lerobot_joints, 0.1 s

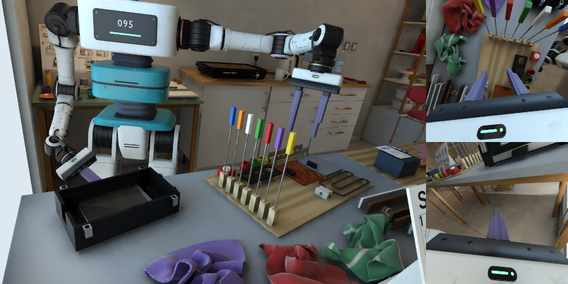R joints -27 11 -10 94 -94 47 -75, 298 -34 676, 42 82 -39, 71 -56 -43, 0. L joints 103 93 -94 90 -84 90 -37, 392 560 992, 16 -10 -98, -57 -82 -1, 56. Torso joints 374. Base. Camera 1137 244 1241, -92 8 -38, 4 99 11
{"right_j1.pos": -26.9, "right_j2.pos": 11.2, "right_j3.pos": -10.1, "right_j4.pos": 94.4, "right_j5.pos": -93.9, "right_j6.pos": 46.8, "right_j7.pos": -74.6, "right_grip.pos": 0, "left_j1.pos": 102.8, "left_j2.pos": 92.6, "left_j3.pos": -93.7, "left_j4.pos": 89.8, "left_j5.pos": -84.4, "left_j6.pos": 90.1, "left_j7.pos": -37.1, "left_grip.pos": 44, "t1.pos": 373.9, "forward.pos": 0.0, "left.pos": 0.0, "turn_left.pos": 0.0}

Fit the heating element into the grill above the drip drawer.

{"right_j1.pos": -26.9, "right_j2.pos": 11.2, "right_j3.pos": -10.1, "right_j4.pos": 94.4, "right_j5.pos": -93.9, "right_j6.pos": 46.8, "right_j7.pos": -74.5, "right_grip.pos": 0, "left_j1.pos": 98.9, "left_j2.pos": 92.2, "left_j3.pos": -95.9, "left_j4.pos": 82.6, "left_j5.pos": -84.7, "left_j6.pos": 86.1, "left_j7.pos": -50.0, "left_grip.pos": 44, "t1.pos": 373.9, "forward.pos": 0.0, "left.pos": 0.0, "turn_left.pos": 0.0}
